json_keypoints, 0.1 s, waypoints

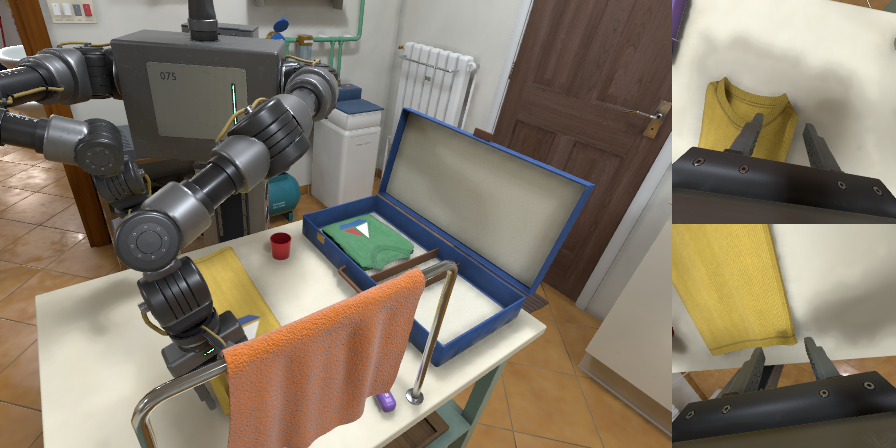R 323 -69 53, -12 18 -98, 51 -83 -22, 56. L 647 153 51, 3 28 -96, 59 -78 -20, 56. Base. Camera 1030 282 624, -84 5 -54, 1 100 7
{"right": {"points": [337.4, -91.1, 170.4, 303.7, -37.9, 61.4, 342.5, -100.8, 45.0]}, "left": {"points": [642.8, 120.4, 166.4, 669.2, 123.7, 43.4, 624.8, 183.1, 58.8]}, "base": [0.0, 0.0, 0.000]}

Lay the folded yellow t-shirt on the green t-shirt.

{"right": {"points": [354.9, -70.2, 201.1, 328.2, -17.3, 90.1, 355.4, -86.5, 76.4]}, "left": {"points": [606.2, 136.8, 199.5, 640.2, 135.8, 78.3, 585.9, 188.0, 86.4]}, "base": [-0.1, 0.0, -0.001]}
